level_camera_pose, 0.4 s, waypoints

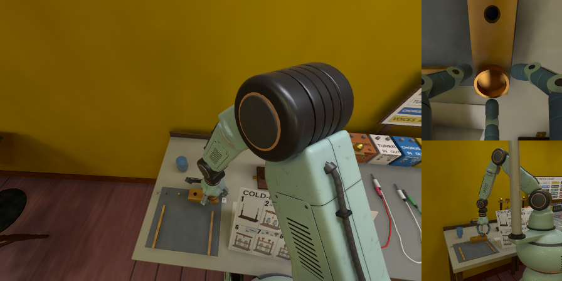R 7 715 269, 0 100 0, 58 0 81, 52, tips 0 -34 146, 29 17 147, -30 18 146. Base. Head 6 52. Camera 1516, 0 79 61, 100 0 0
R502679317500600500558500581052t500500500i500500500m500500500 B500500500 E500500

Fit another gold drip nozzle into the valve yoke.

R502679317500600500558500581041t500506500i495496500m505496500
